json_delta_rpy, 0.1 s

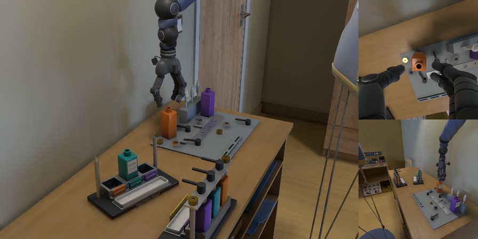R 668 -487 176, 0 0 -100, -76 -65 0, 64, tips 0 -44 177, 15 42 178, -15 42 178. Base. Camera 705 1090 841, -5 -90 -43, -100 5 1

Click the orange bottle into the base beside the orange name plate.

{"arm": {"position": {"x": 0.9, "y": 0.5, "z": -1.7}, "rotation": {"roll": -0.1, "pitch": 0.0, "yaw": 0.8}}}
